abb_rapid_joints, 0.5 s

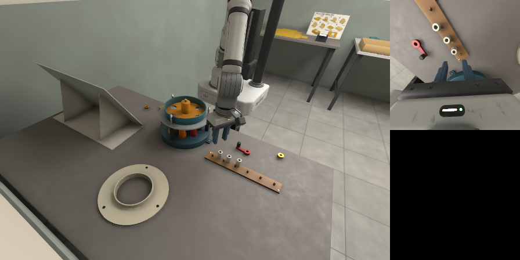R joints -29 29 112 -1 40 -37, 490 232 101, 0 -1 -100, 91 -41 0, 35. Torso joints 485. Base. Camera 993 458 578, -64 -44 -63, -59 80 5
MoveAbsJ [-28.6,28.9,111.7,-0.6,39.7,-36.6], vmax, fine, tool0;
g_MoveTo 34.7;
Set_torso [484.8];
Set_base [0.0,0.0,0.0];

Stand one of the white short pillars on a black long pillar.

MoveAbsJ [-29.6,34.1,110.2,-0.5,35.9,-44.4], vmax, fine, tool0;
